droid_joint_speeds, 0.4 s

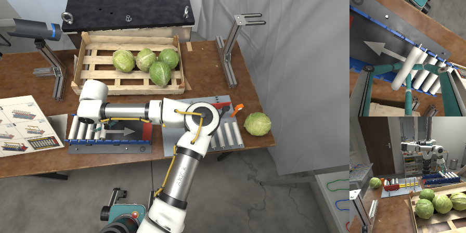R joints 103 27 -97 116 95 -70 -3, 516 71 93, -3 24 -97, -2 97 24, 24, tips 0 -22 199, 13 10 198, -13 10 198. Torso joints 254. Base. Camera 227 -263 868, 41 -2 -91, 3 -100 3

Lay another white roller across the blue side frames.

[-0.01, -0.01, -0.01, 0.00, -0.02, 0.00, 0.00, 0.95, 0.000, 0.000, 0.000, 0.000, 0.000, 0.000, 0.000, 0.000, 0.000, 0.000, 0.000, 0.000, 0.000]
